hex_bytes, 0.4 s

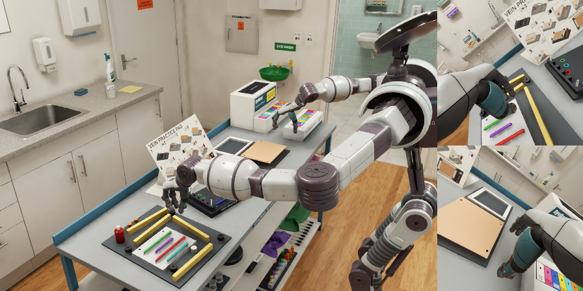R 351 892 2016, 0 100 0, -85 0 53, 100, tips 22 -2 153, 30 119 155, 6 119 154. L -187 891 1268, 0 100 0, 78 0 -63, 16, tips 22 -40 153, 34 -76 155, 9 -76 154. Base. Camera 1023, -1 44 90, 100 3 0

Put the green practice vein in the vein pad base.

80080080080080080028A8008008008008008008008008003E779A9537F9808783DE9800800800800800800800800800800800800
